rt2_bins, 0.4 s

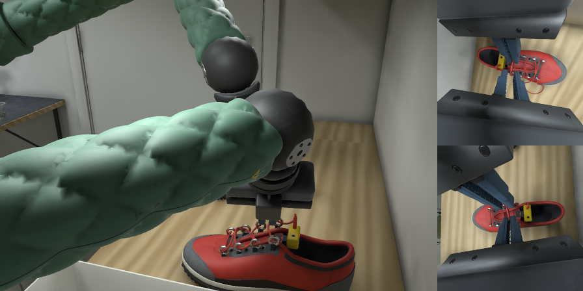R 856 -112 146, -1 51 -86, 100 2 0, 4. L 852 -71 163, 31 -23 -92, -93 11 -34, 14. Base. Camera 863 -609 467, -15 91 -38, 99 15 -1

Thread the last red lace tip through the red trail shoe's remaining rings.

0 128 128 128 128 128 128 254 130 123 122 130 128 128 222 128 128 128
